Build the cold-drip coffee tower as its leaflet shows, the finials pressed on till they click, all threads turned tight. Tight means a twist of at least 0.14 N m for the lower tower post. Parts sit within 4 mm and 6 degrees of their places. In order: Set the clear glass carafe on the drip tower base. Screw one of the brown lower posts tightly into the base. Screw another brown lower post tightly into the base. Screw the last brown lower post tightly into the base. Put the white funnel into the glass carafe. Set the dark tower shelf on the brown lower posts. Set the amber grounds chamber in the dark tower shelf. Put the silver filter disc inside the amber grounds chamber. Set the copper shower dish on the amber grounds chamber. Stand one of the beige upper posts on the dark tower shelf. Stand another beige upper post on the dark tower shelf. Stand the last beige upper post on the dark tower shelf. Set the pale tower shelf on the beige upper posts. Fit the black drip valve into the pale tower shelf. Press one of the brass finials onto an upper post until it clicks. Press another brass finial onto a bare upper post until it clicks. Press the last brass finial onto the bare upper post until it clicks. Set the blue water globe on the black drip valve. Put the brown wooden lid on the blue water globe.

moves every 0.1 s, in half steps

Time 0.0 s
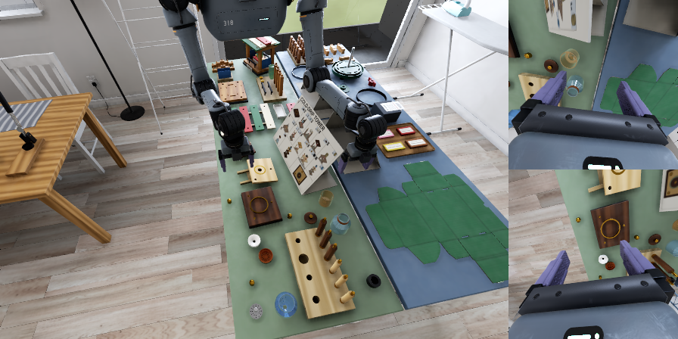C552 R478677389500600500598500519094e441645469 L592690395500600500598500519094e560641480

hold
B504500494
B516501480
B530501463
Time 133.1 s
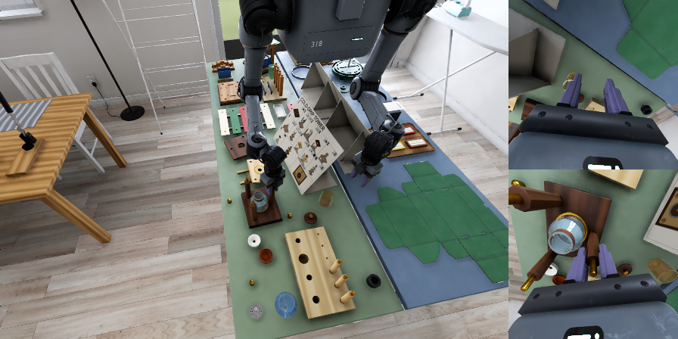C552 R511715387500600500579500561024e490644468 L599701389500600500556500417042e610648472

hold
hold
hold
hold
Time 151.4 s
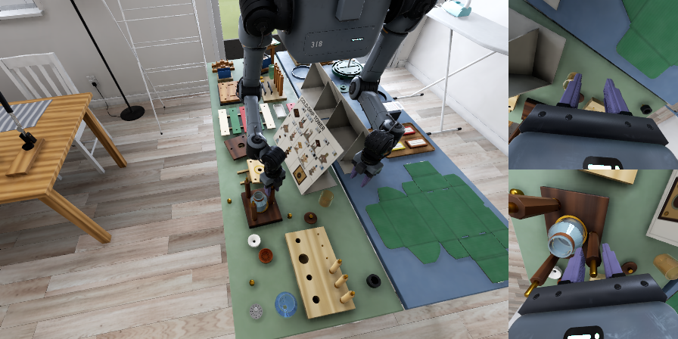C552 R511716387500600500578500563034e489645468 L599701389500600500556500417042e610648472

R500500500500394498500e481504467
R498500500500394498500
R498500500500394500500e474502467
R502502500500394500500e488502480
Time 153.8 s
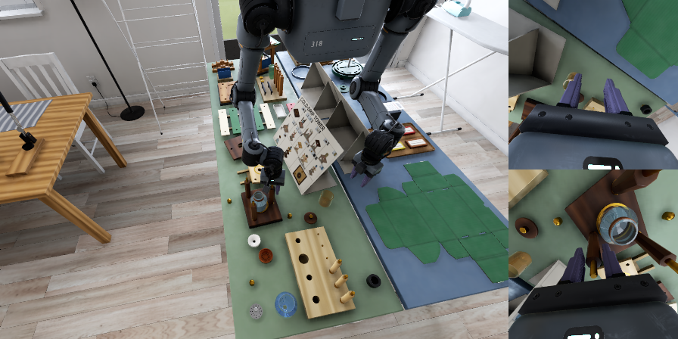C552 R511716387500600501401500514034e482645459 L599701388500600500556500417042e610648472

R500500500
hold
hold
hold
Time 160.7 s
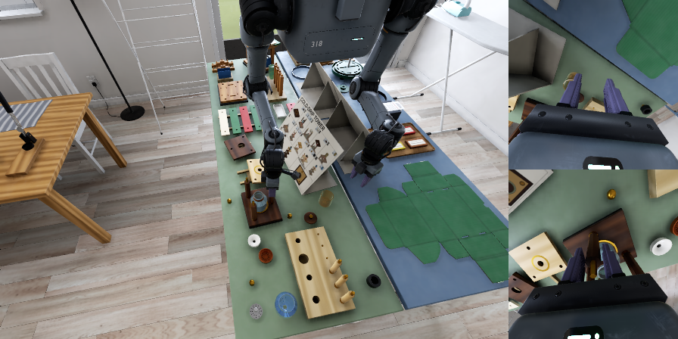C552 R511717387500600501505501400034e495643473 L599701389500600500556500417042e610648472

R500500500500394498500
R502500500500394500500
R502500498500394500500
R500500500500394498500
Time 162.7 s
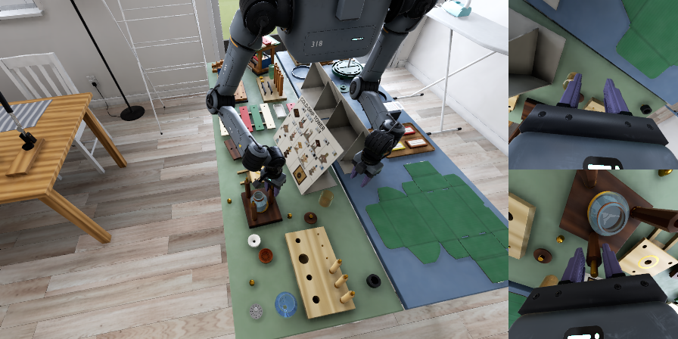C552 R511717387500600500414500551034e459638441 L599701388500600499556499417042e610648472

R498500500500434500500
R502500502500460500500
R500500500500482500500
hold
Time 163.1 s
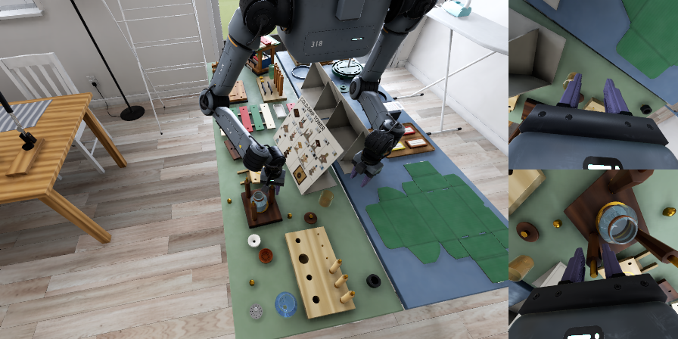C552 R511717387500600500402500519034e456636437 L599701388500600500556499417042e610648472

hold
hold
R502500500500500498483
hold
hold
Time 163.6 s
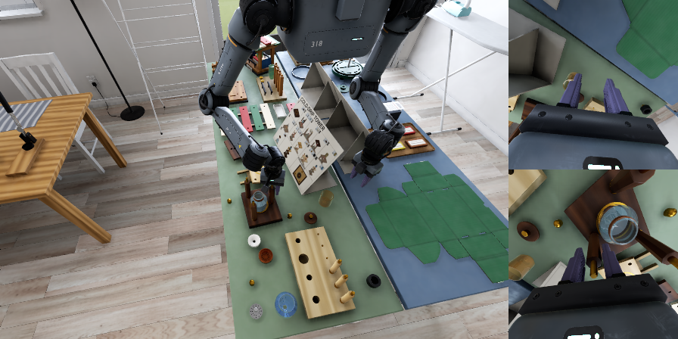C552 R511717387501600500402501519034e455636437 L599701388500600500556500417042e610648472

hold
hold
hold
hold
R500500500500500500492
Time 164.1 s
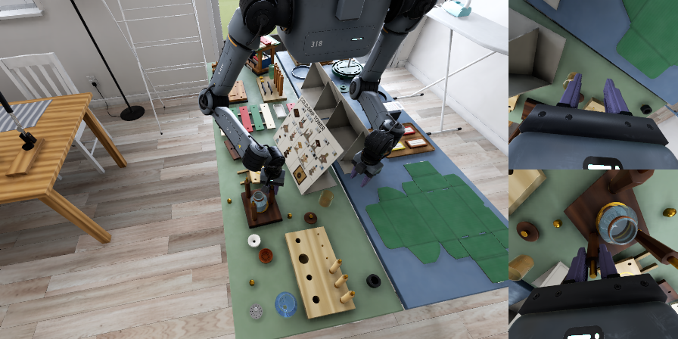C552 R511717387500600500402500519024e455636437 L599701388500600500556500417042e610648472

R500500500500508500500
R500500500500526500500
R502500500500550500500
R502500500502578500500e536522535
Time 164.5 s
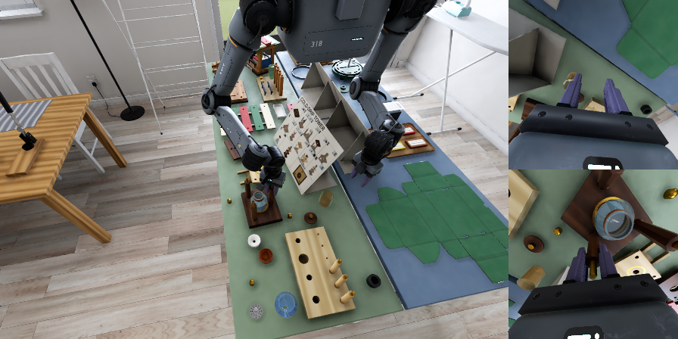C552 R511717387500600500411500546024e457637439 L599701388500600500556500417042e610648472

R502500500502596500500
R502500500500604500500
R502500500500604500500e560524550
R502500500500604500500
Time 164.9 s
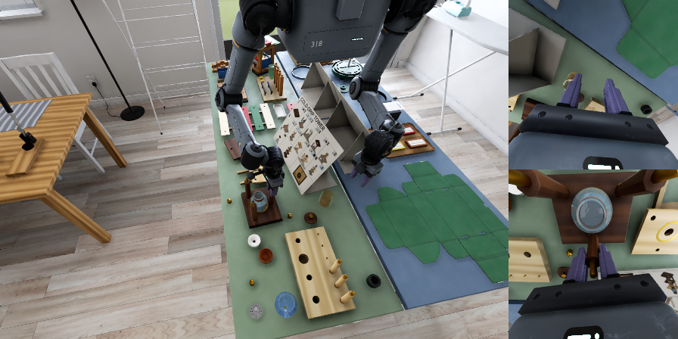C552 R511717387500600500470500595024e468642449 L599701389500600500556500417042e610648472

R504500499500606500500e581518562
R502500500500606500500
R502500500502606498500
R502500500502604498500
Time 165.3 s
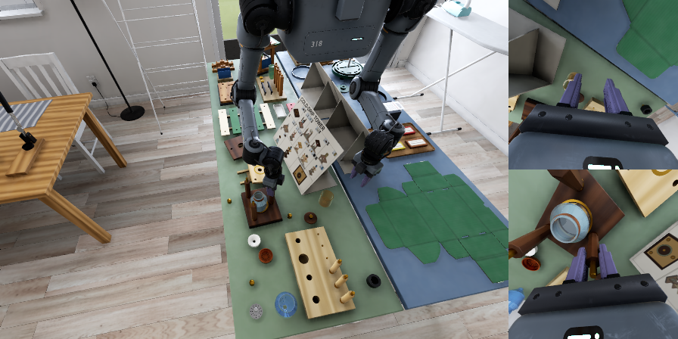C552 R511717387500600500549500587024e483645462 L599701389500600500556500417042e610648472

R502500500500604500500
R502500500502606500500
R502500500502606500500
R502500500502604500500
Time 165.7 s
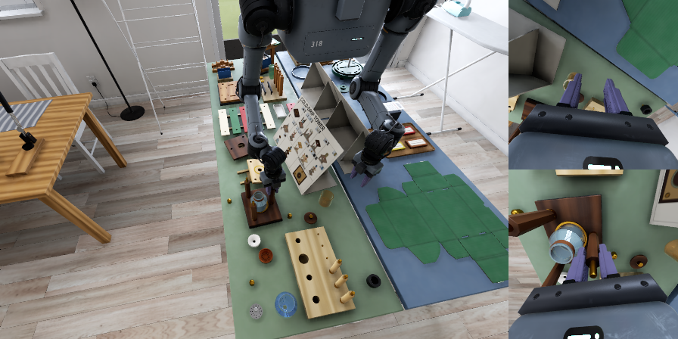C552 R511717387500600500597500525024e488644469 L599701389500600500556500417042e610648472

R502500500500604498500
R502500500500604500500
R502500500500604500500
R502500500500604498500
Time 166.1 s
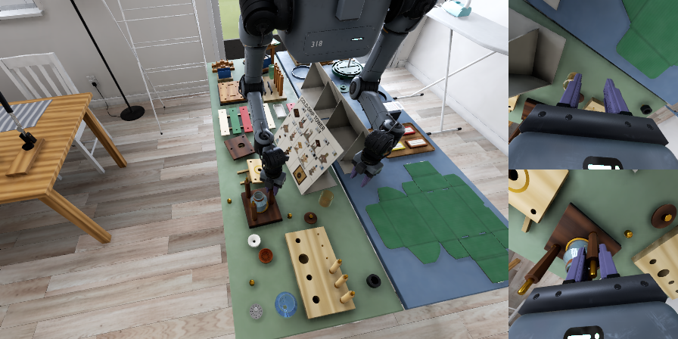C552 R511717387499600500590500456024e491643473 L599701389500600500556500417042e610648472

R502500500500604498500
R502500500500602500500
R500500500500602500500
R500500500500604498500
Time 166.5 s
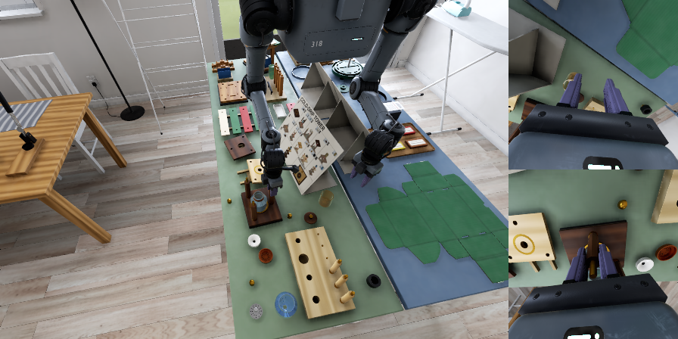C552 R511717387500600500521500402024e494643474 L599701388500600500556500417042e610648472

R500500500500604498500
R500500500500604500500
R500500500500604500500
R500500500500604500500
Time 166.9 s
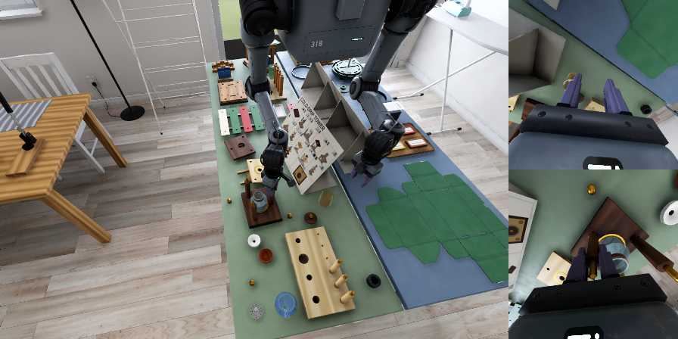C552 R511717387500600500443500418024e498643472 L599701388500600500556499417042e610648472

R500500500500602500500e518504490
R500500500500602498500
R500500500500604498500
R500500500500604500500e529504483
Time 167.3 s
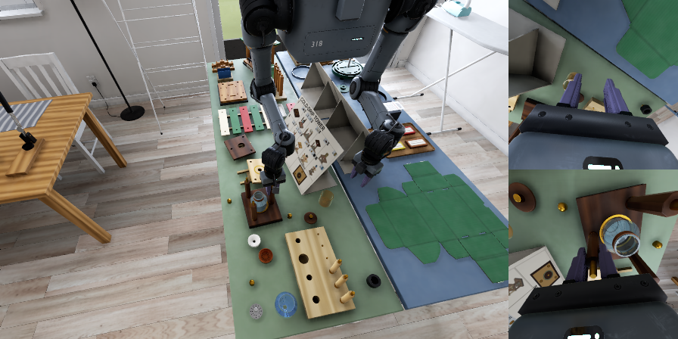C552 R511717387500600500401500484024e503644469 L599701388500600499556499417042e610648472

R500500500500602500500
R502500500500602500500
R502500500500590500500e536500486
R502500500500566500500e517500494
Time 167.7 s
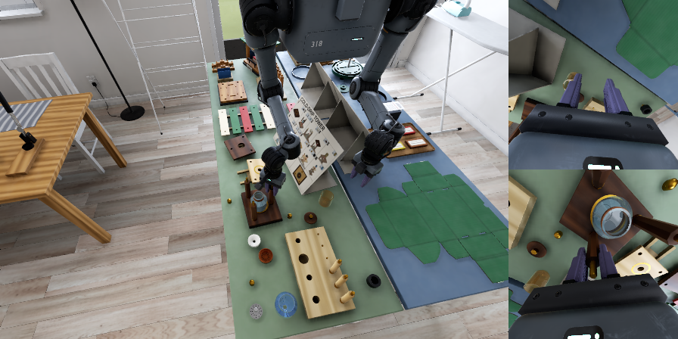C552 R511717387500600500415500552024e511645466 L599701388500600499556499417042e610648472

R502500502500540500500e505500497
R502500500500518500500
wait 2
R500500500500502500510
hold
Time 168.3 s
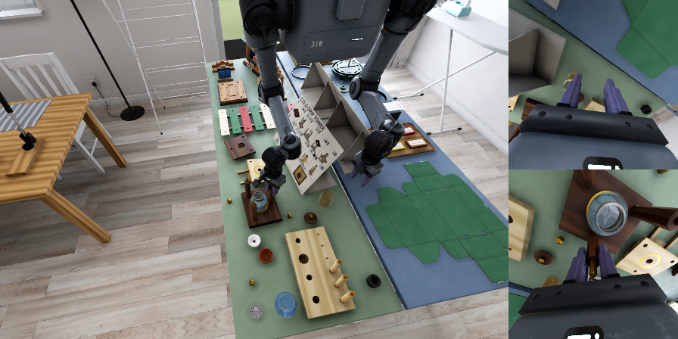C552 R511717387500600500422500562024e512645465 L599701389500600500556500417042e610648472

hold
hold
hold
hold
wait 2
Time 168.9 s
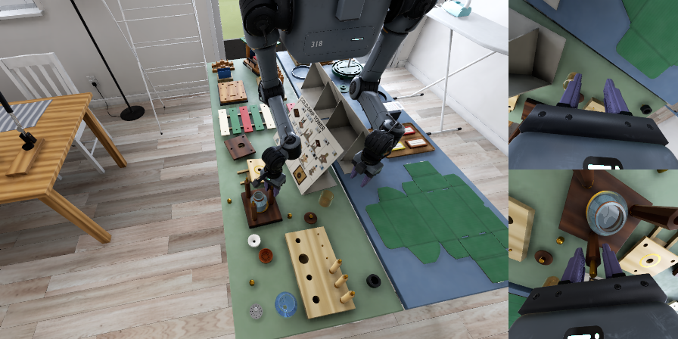C552 R511717387500600500422500563034e512645465 L599701388500600500556500417042e610648472

R500500500500490500500
R500500500500472500500
R500500500500460500500
R500500500500456500500e489500504
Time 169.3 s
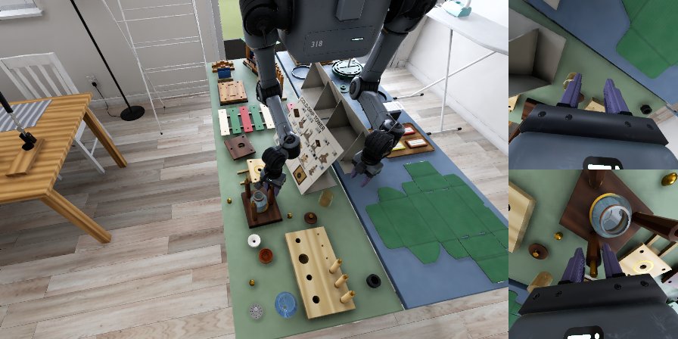C552 R511717387500600500412500548034e509645466 L599701388500600500556500417042e610648472

R500500500500464498500
R500500500500482498500
R500500500
hold
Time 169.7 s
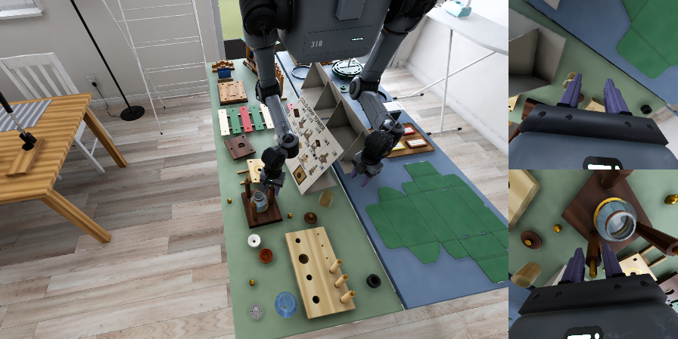C552 R511717387501600500405501532034e509645467 L599701388500600500556500417042e610648472

hold
R500500500500500500482
hold
hold
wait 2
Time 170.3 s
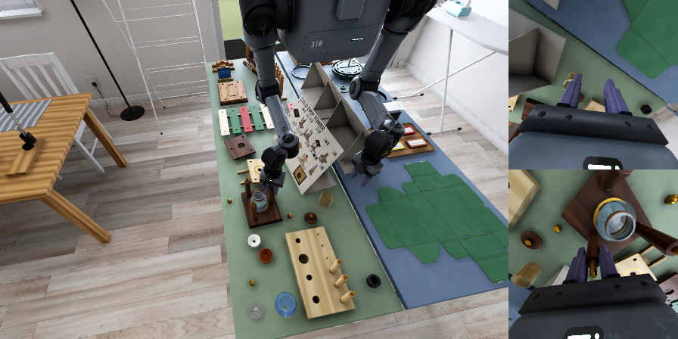C552 R511717387500600500405500532024e509645467 L599701388500600500556500417042e610648472

hold
R500500500500500500500
hold
R500500500500502500500
R500500500500508500500
R502500500500514500500
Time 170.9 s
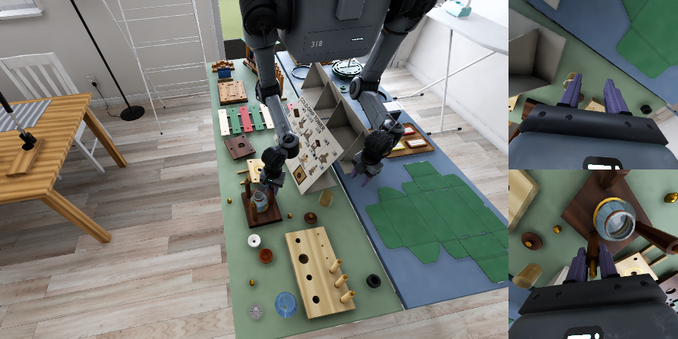C552 R511717387500600500406500535024e509645467 L599701388500600500556500417042e610648472

R502500500500516500500
R500500500500512500500
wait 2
R502500500500502500514
hold
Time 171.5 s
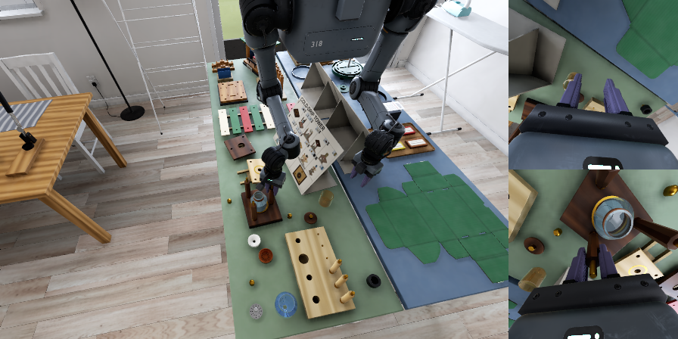C552 R511717387500600500409500541024e510645466 L599701388500600500556500417042e610648472

hold
hold
hold
hold
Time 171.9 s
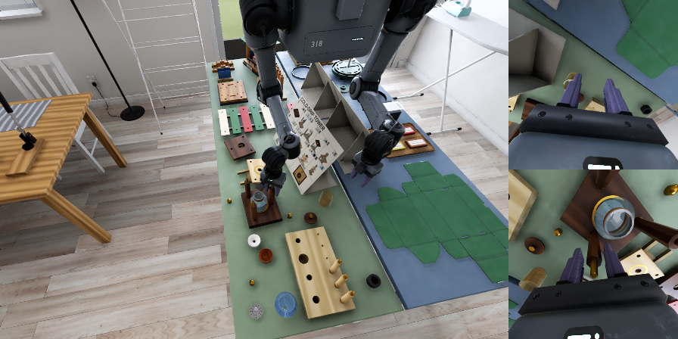C552 R511717387500600500409500542038e510645466 L599701388500600500556500417042e610648472

hold
hold
R498498500500482500500
R498494500500458500500
R498482500500430500500
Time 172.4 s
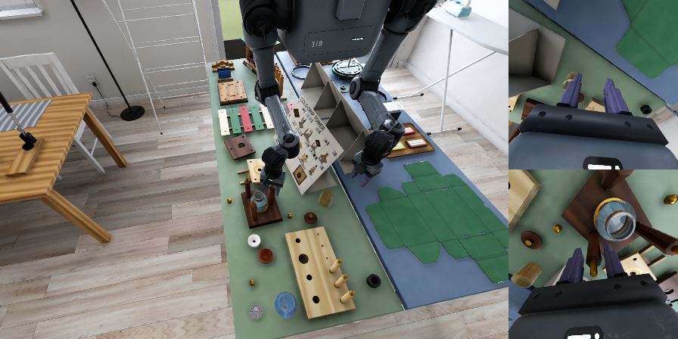C552 R511716387500600500404500527038e507645467 L599701388500600500556500417042e610648472

R500470498500406498500
R500460500500396498500
R502454500500394500500
R500454500500394500500e447490511
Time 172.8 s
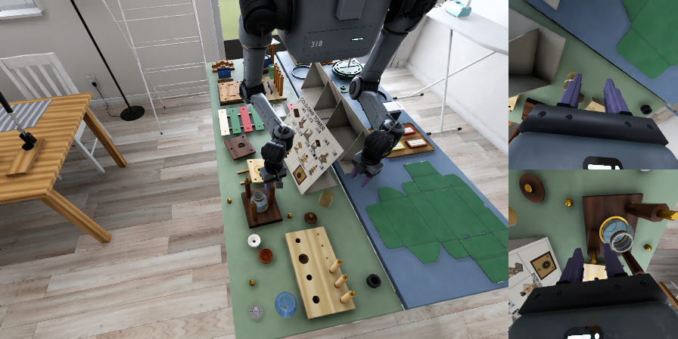C552 R511708387500600500412500453038e489644468 L599701389500600500556500417042e610648472

R498458500500400498500
R500468500500422498500
R500478500500448500500
R500490500500474500500
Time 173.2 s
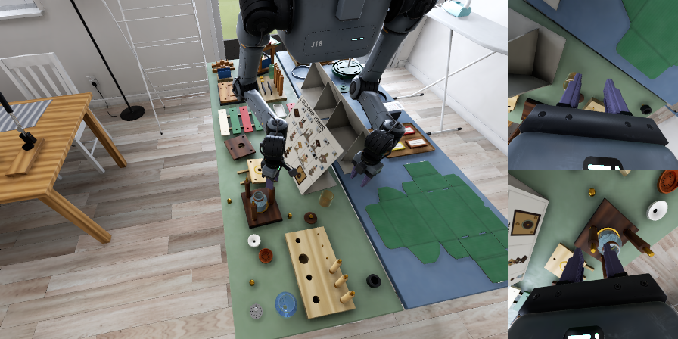C552 R511701387500600500455500411038e484642470 L599701388500600500556500417042e610648472

R502498500
hold
hold
R503500487500498500530
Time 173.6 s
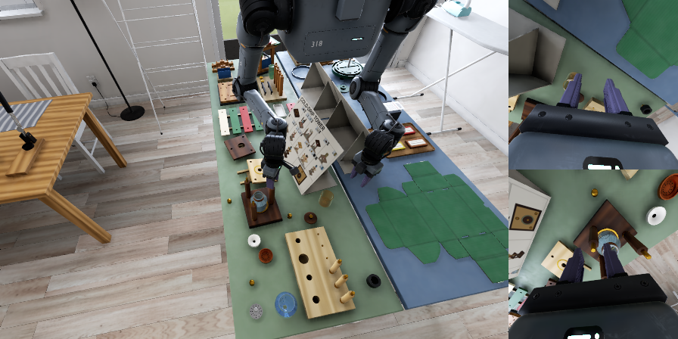C552 R511700387500600500458500409038e484643470 L599701388500600500556500417042e610648472

R510500469500496500500
R518500441500494500500
R523500417500490500500
R516506396500486500500
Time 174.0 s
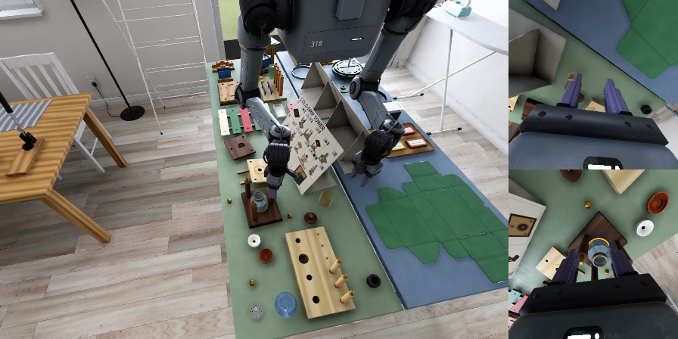C552 R515701375500600500463500407064e487646458 L599701389500600500556499417042e610648472

R500516387500486500500
R471536394500486500500
R441558408500484500500
R419576427498486500500
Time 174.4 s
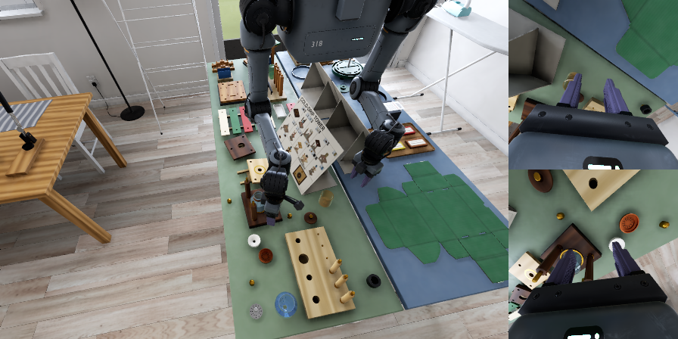C552 R511707354500600501473501404068e499649439 L599700388500600499556499417042e610648472

R410586444498488500500
R423586464498490500500
R442578476498492500500
R467558489
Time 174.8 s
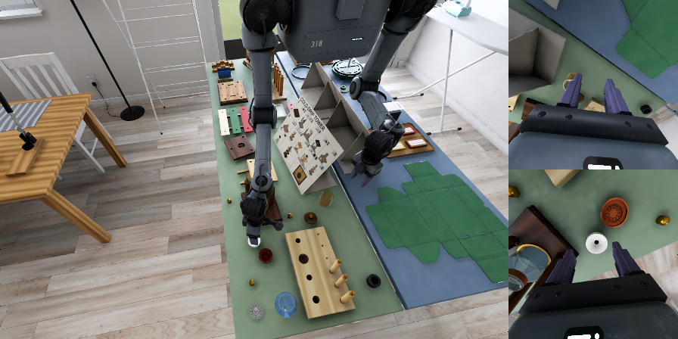C552 R493727342500600501482501402068e504647427 L599701388500600499556499417042e610648472

R485536497498498500500
R494518501
hold
hold
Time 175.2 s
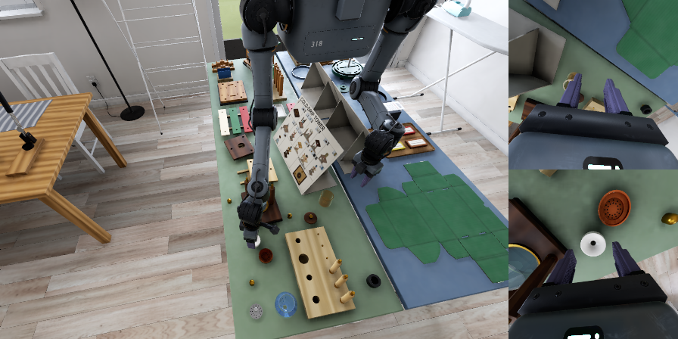C552 R491732341500600500483500401068e504647425 L599701388500600500556500417042e610648472

hold
R502508500
R504516499
R502528500e494500491
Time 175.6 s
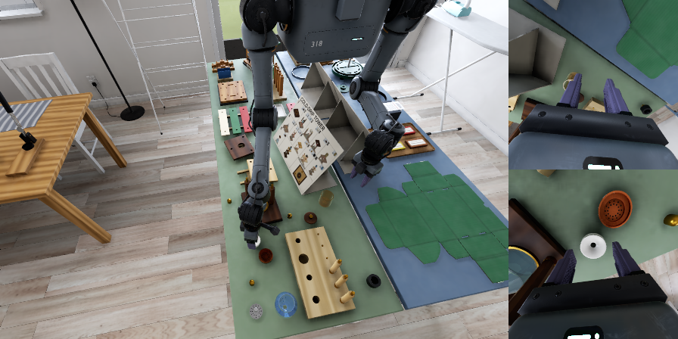C552 R492734341500600500483500401068e504647424 L599701388500600500556499417042e610648472

R500538500
R500532500
R502520500
R500510500
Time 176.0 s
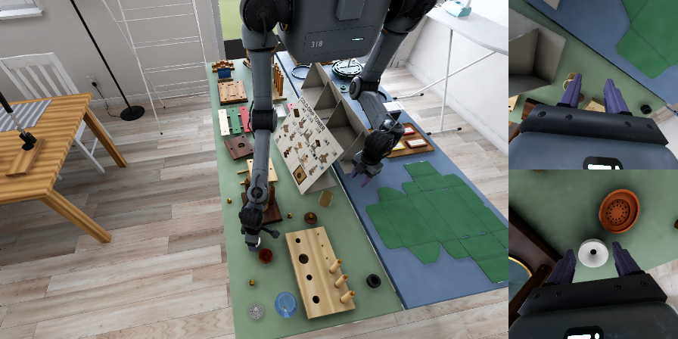C552 R492740341500600500483500401068e503646422 L599701388500600500556499417042e610648472

R498504500
hold
hold
R500498500500500502460
R500500500500500502460
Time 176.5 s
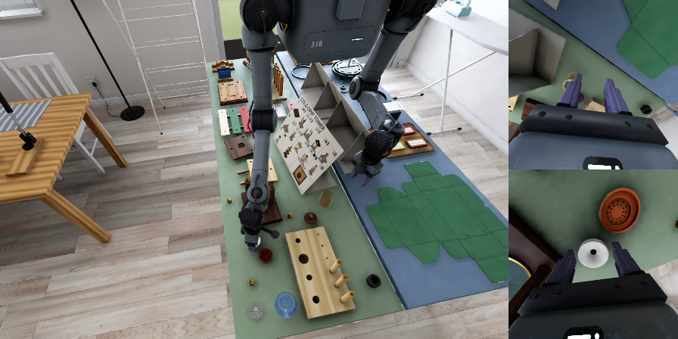C552 R491741341500600500483500401068e503646421 L599701388500600500556500417042e610648472

R500500500500500500460
R500500500500500500460
R500500500500500500460
R500500500500500500490
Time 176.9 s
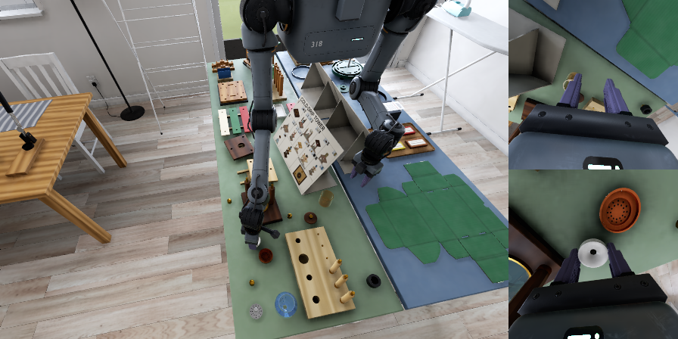C552 R491741341500600500483500401051e503646421 L599701388500600500556500417042e610648472

R500500500500500500490
R500500500500500500490
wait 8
R505486503500498500500
R512470508500494500500
R532448526500486500500
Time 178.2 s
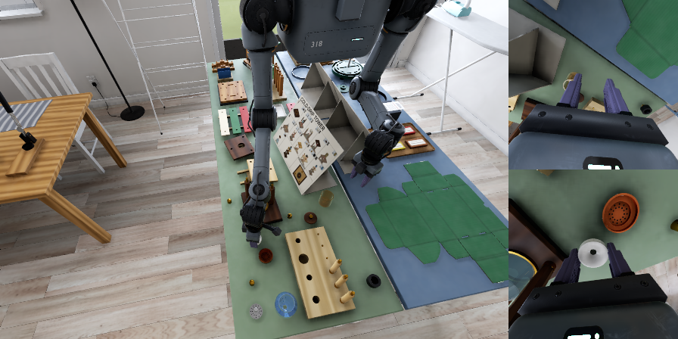C552 R493736343499600500486500401051e503647424 L599701388500600500556500417042e610648472

R552426544500476500500
R570416569500462500500
R568412588500450500500
R537414605502442500500
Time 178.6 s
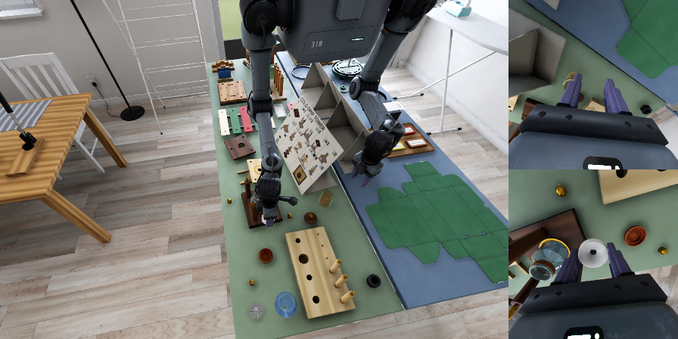C552 R507717359499600499518499402051e501649445 L599701388500600500556500417042e610648472

R497422611502438500500
R463442604502446500500
R448466589502458500500
R452486562502472500500
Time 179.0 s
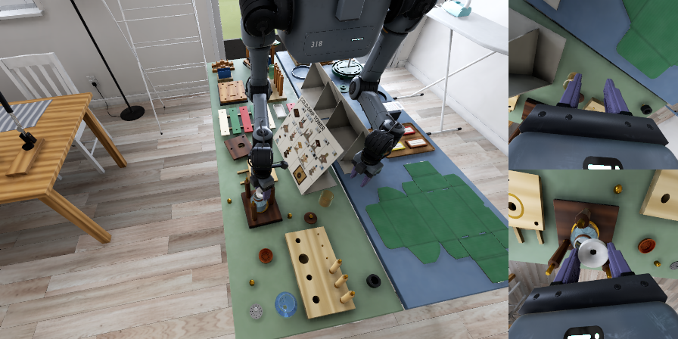C552 R499706380500600499553499415051e499645469 L599701389500600500556500417042e610648472

R467500536500482502500
R485512516
R495518505
R500514500
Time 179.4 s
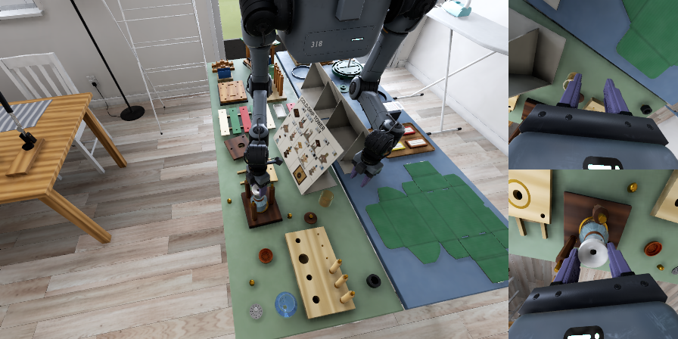C552 R496708383499600499557500418051e500643474 L599701389500600500556500417042e610648472

hold
hold
hold
R500502500
R500506500
